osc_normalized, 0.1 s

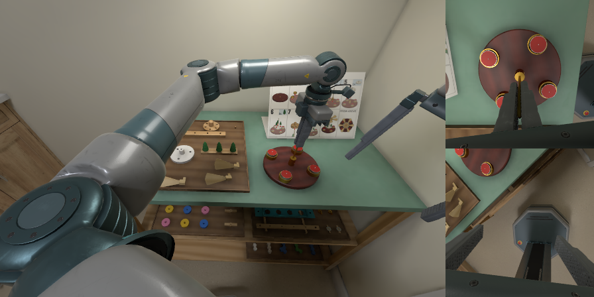R 453 -45 310, -10 25 -96, -20 -95 -22, 128. L 672 158 136, 0 0 -100, -69 -73 0, 6. Base. Head 40 43. Camera 119 54 567, 56 47 -68, 64 -77 0

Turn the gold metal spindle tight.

[0.000, 0.000, 0.000, 0.000, 0.000, 0.000, -1.00, 0.000, 0.000, 0.000, 0.000, 0.000, 0.000, 1.00, 0.000, 0.000, 0.000, 0.000, 0.000]
